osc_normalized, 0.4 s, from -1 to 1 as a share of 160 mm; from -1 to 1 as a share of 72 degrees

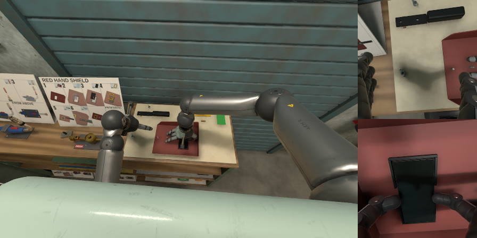R 463 4 20, 3 2 -100, -1 100 2, 43, tips 0 -32 129, 23 97 134, 0 29 131, -23 96 135. L 464 250 153, 45 1 -89, -15 -98 -9, 126, tips 0 76 145, 23 -74 147, 0 -74 147, -23 -74 147. Base. Head 4 57. Camera 123 6 772, 54 4 -84, 8 -100 0

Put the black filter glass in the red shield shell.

[0.000, 0.000, 0.000, 0.000, 0.000, 0.000, 0.24, 0.000, -0.019, 0.000, 0.000, 0.008, -0.001, 0.000, 0.023, 0.001, 0.000, 0.000, 0.000, 0.000, 0.000, 0.000, 0.000, 0.000, 0.000, -1.00, 0.000, 0.000, 0.000, 0.000, 0.000, 0.000, 0.000, 0.000, 0.000, 0.000, 0.000, 0.000, 0.000, 0.000, 0.000, 0.000, 0.000]
